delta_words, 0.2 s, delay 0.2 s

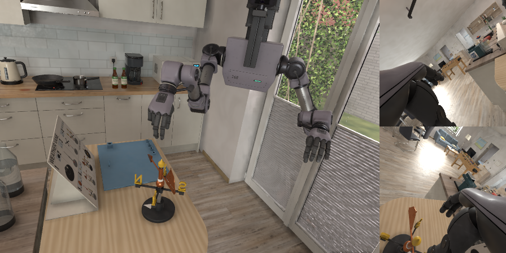R -54 380 760, 0 100 0, -23 0 -97, 69, tips 15 5 124, 24 89 126, 5 89 125, -11 40 66, -27 38 60. L 500 434 750, -26 84 -47, 42 54 72, 96, tips 15 12 123, 26 -105 124, 5 -106 125, -16 -106 122, -40 -102 103. Base. Camera 765, 5 42 91, 99 -11 0

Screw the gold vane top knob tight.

done
